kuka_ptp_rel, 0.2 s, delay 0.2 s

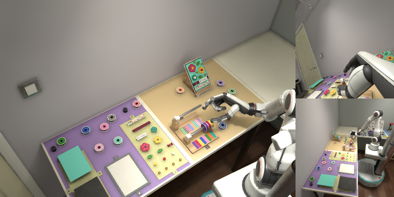R joints 37 9 143 53 109 -129, 442 64 979, 5 94 -34, 90 10 42, 32, tips 21 29 177, 21 104 178, 9 62 105, -14 57 94, -30 55 85. Torso joints 404. Base. Camera -222 715 2147, 58 -27 -77, -43 -90 0

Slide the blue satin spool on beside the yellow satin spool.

GRIP(32.6)
SET_base({forward -3.3, left 57.9, turn_left 0.09})
